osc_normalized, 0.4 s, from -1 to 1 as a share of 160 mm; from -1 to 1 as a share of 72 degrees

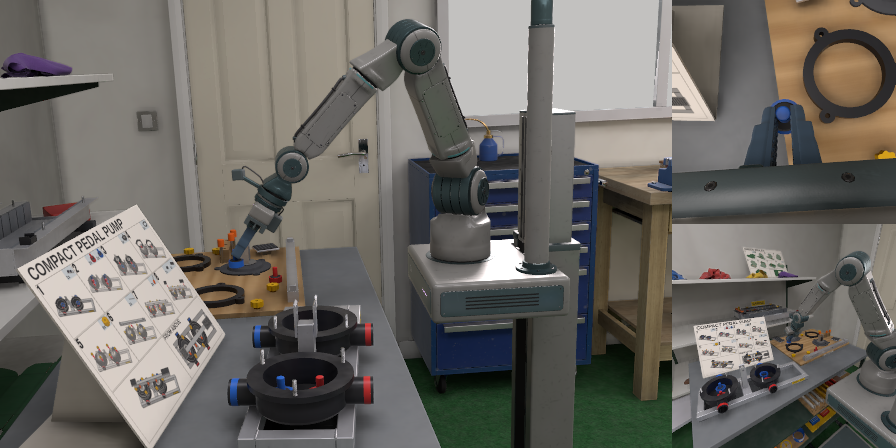R 580 137 1012, 56 -3 -82, -5 -100 0, 11. Base. Camera 434 1627 1399, -5 -97 -22, -100 6 -4

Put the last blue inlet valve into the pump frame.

[-0.256, 0.531, -0.015, -0.003, 0.005, 0.005, 1.00, 0.000, 0.000, 0.000]
